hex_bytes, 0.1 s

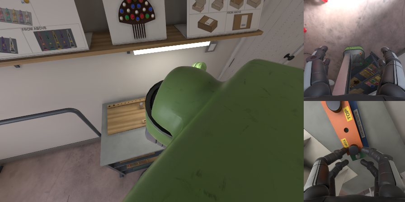R 319 706 642, 0 100 0, 44 0 90, 33, tips 18 -25 147, 18 24 147, -18 24 147, -18 -24 147. L -299 602 -562, 0 100 0, -82 0 58, 126, tips 18 74 147, 18 -74 147, -18 -74 147, -18 74 147. Base. Head -60 52. Camera 1661, 0 78 62, 100 0 0

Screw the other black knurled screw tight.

8018338017F680252BBD18008008008008008008008008008007F2805800800800800800800000800800800800800800800800800800800800800800800800800
